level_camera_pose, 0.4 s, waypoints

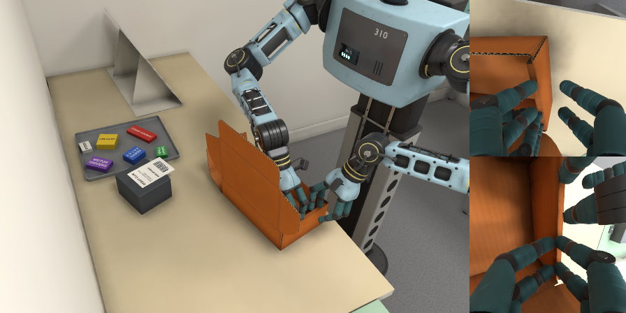R 174 773 679, 28 86 -42, 53 -50 -68, 0, tips 19 0 129, 19 15 133, -19 14 133, -19 0 128. L 252 764 689, -38 92 -4, 53 18 -83, 24, tips 18 21 131, 19 -19 130, -19 -20 131, -19 21 131. Base. Camera 858, 2 65 76, 100 -3 0
R543693420528586458553450432000t500500500i500500500m500500500r500500500 L563691422462592496553518417024t500500500i500500500m500500500r500500500 B500500500

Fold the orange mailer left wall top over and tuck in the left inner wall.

R542692422525589461554454430000i500480494m500484494 L563691422462593494553517417031i500494504r500499500 B500500501
